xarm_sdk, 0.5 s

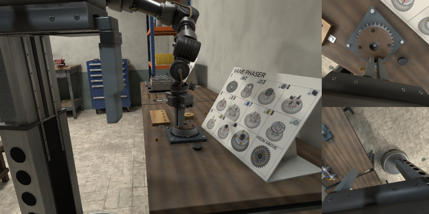R 349 -451 296, 0 0 -100, -100 -9 0, 110. L 415 126 68, 0 0 -100, 71 -71 0, 9. Base. Camera 493 -627 352, -19 94 -27, 98 19 -3
right.set_servo_cartesian([349.1, -450.9, 296.2, 179.8, 0.1, -85.0])
right.set_gripper_position(850)
left.set_servo_cartesian([414.8, 125.8, 68.5, -179.8, 0.1, 45.0])
left.set_gripper_position(70)
base.move(0.0, 0.0, 0.0)

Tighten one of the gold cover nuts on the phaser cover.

right.set_servo_cartesian([349.4, -451.0, 296.0, 179.8, 0.1, -85.0])
left.set_servo_cartesian([415.9, 125.6, 68.3, -180.1, 0.3, -23.1])
left.set_gripper_position(0)
base.move(0.1, 0.0, 0.0)
